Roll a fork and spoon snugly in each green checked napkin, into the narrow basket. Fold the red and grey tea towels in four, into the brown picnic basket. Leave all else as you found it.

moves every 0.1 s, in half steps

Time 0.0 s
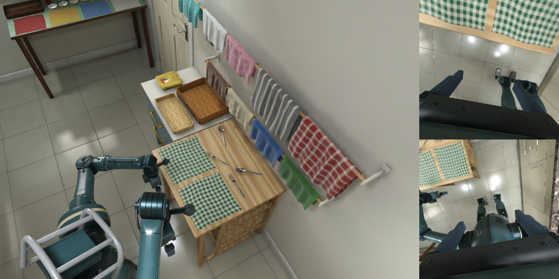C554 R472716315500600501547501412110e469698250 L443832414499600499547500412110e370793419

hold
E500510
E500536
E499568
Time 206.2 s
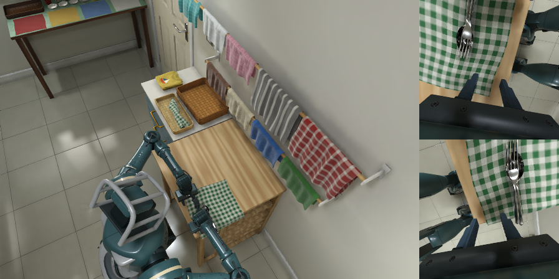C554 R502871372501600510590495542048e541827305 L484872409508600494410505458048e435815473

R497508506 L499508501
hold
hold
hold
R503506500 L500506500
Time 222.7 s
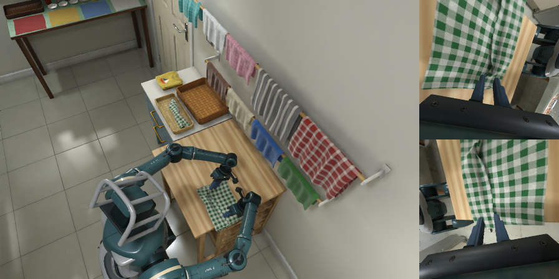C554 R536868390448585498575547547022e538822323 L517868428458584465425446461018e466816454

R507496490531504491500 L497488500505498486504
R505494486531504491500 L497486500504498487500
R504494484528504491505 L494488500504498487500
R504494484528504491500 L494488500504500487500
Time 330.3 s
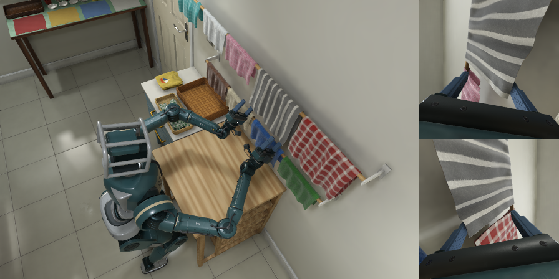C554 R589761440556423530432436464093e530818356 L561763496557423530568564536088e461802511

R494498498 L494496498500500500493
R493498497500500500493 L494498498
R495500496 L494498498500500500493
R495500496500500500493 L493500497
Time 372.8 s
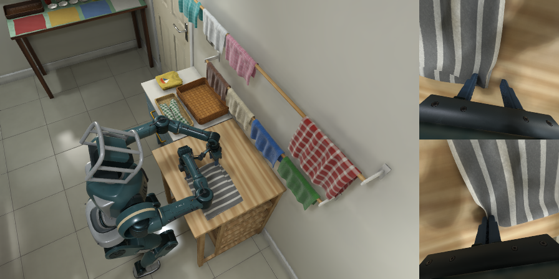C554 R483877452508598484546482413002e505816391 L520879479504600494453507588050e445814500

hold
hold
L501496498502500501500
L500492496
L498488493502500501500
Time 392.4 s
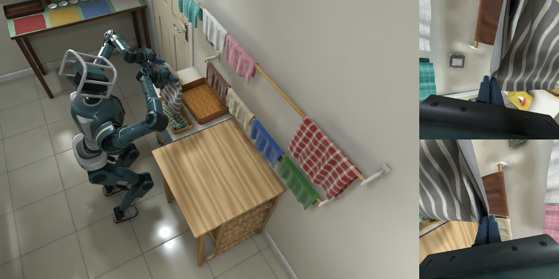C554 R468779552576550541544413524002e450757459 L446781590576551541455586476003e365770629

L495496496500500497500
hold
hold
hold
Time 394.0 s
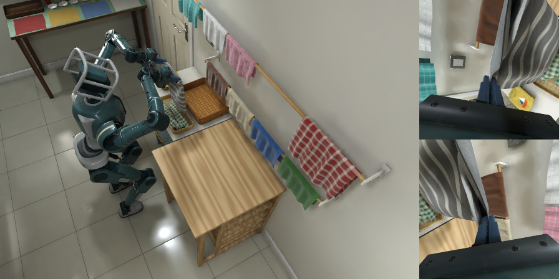C554 R469779552576550541544413524002e451757459 L447780590576550541456587476003e366770630

hold
hold
hold
hold
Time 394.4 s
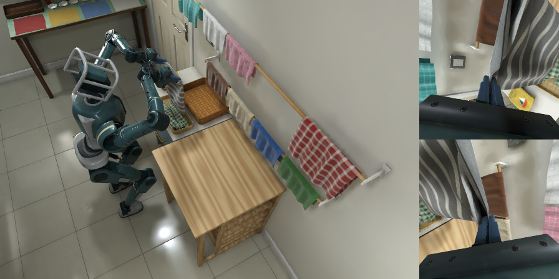C554 R469779552576550541544413524002e451757459 L447780590576550541456587476003e366770630

hold
hold
hold
R507500504 L507500504
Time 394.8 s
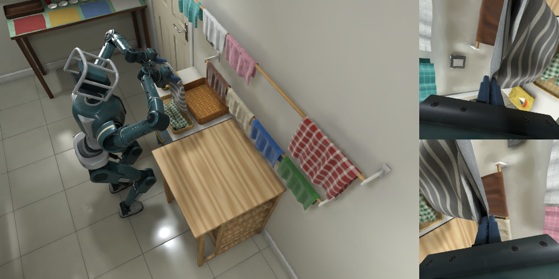C554 R469779552576550541544413524002e451757459 L447780590576550541456587476003e366770630

R516500509 L515500510
R527502517501498498500 L525502516501500498500
R538502523 L534502521
R543502526 L541502525501498498500
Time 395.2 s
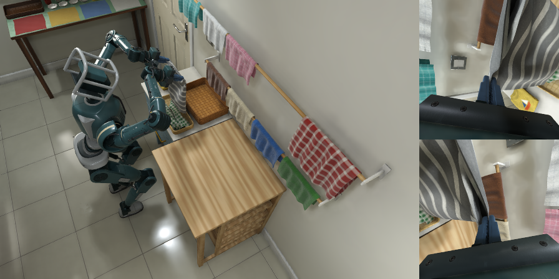C554 R474779555576549542543413524002e453759461 L452781593577549541457587476003e367771630

R545504527501500498500 L542500528
R541502525 L539502524
R537502520 L534504521501500498500
R530506516501498498500 L528504515
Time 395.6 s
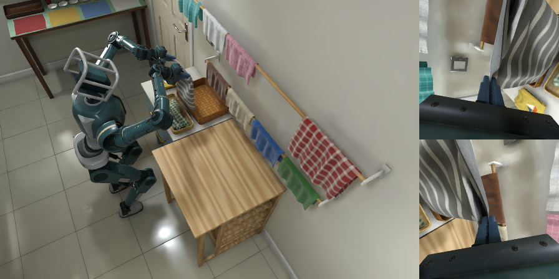C554 R483779560576549542543413524002e455761465 L460781599576549542457587476003e370774630

R526510515e503506506 L525506514501498498500
R525514514501498498500e504504505 L521512512501498498500
R521516512 L519518511
R519520511501498498500 L519520511
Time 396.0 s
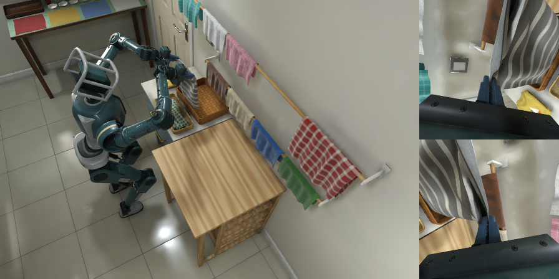C554 R488782563576548543542412524002e456763466 L465784601576548543458588477003e372775630

R518522510 L518522510501498498500
R515524506 L514524508
R511524506501500498500 L509524505
R507526504 L507524504
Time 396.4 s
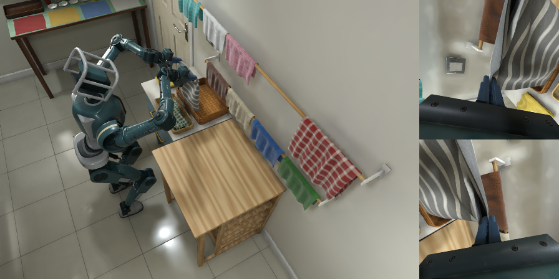C554 R491787565576547544541412523002e458766467 L468789603576547544459588477003e373778630

R505526503 L505526503
R504528500 L505528503e501510503
R504530502 L504530502e498508504
R504530502 L503530504
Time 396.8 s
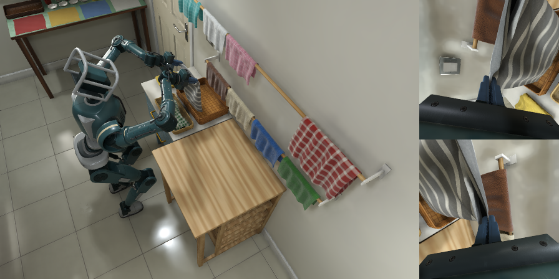C554 R492793566577547544541412523002e459768467 L469795603576547544459588477003e373780631

R502530501 L502530501
R502528501 L504528502
R504526502 L504524502
R504522502 L504522502
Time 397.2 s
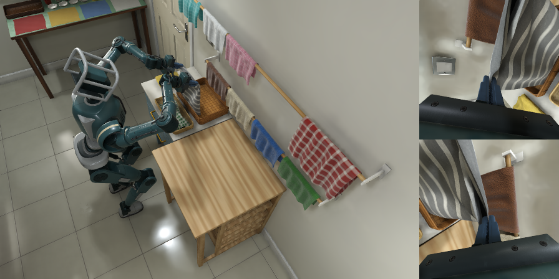C554 R493798566577547544541412523002e460771468 L469800604576547544459588477003e374783631

R505518503 L504518502
R505514503 L505514503
R505514503e501500503 L507514504
R505514503 L507514504
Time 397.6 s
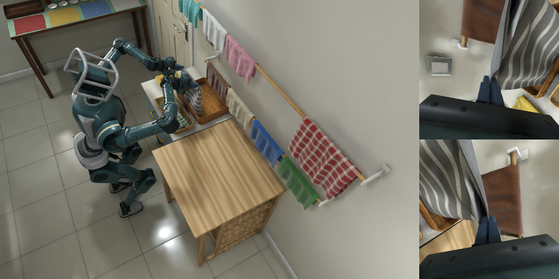C554 R494802567577547544541412523002e461772469 L471804604576547544459588476003e374785632

R507510504 L507512504
R511510506 L509510505
R512510507 L512508507
R514508508 L516508509
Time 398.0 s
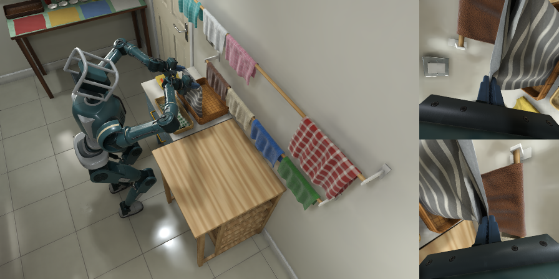C554 R496805568577547544541412523002e462773470 L473806605576547544459588476003e375786632

R518508508 L518508510
R520508509 L518508510
R519510511 L518508510
R519514511501498498500 L521512512501500498500
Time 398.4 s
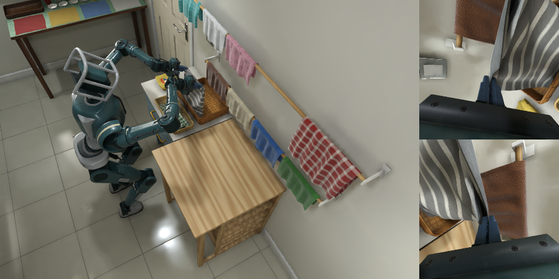C554 R500806570577547544541412523002e462775471 L476808607576547544459588476003e377787631

R521518512 L523518513
R525524512501500498500 L525524514502500496500
R526528515 L526526515
R525528514502500496500 L525526514e509510496
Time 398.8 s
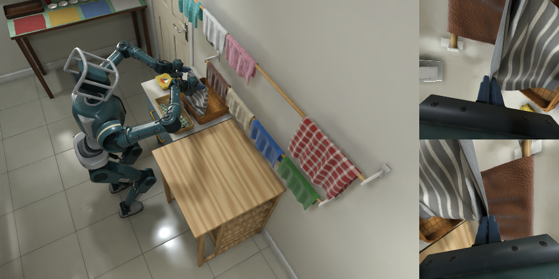C554 R504811572577546545540411523002e464779474 L481812610577546545460589477003e379791631

R521524512 L524526511501500498500e510506494
R517518507 L517518507502500496500e509510496
R511512506501500498500 L511512506e505510498
R505506503 L505506503
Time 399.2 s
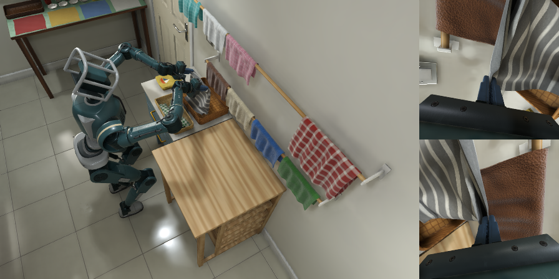C554 R509815575577544545538410522002e465782476 L485817612578544545462590478003e381792630

R502502501
hold
hold
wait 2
L497498501
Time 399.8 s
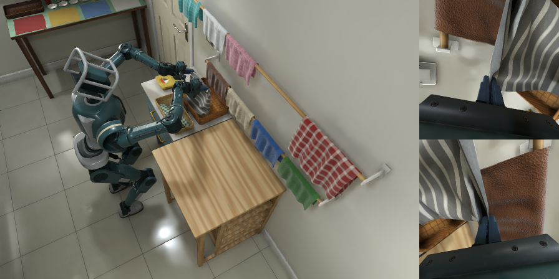C554 R509816575578544545538410522002e465782476 L486817612578544545462590478003e381793630

hold
hold
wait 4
R496496498 L496496498
R493490496499500502500 L493490496
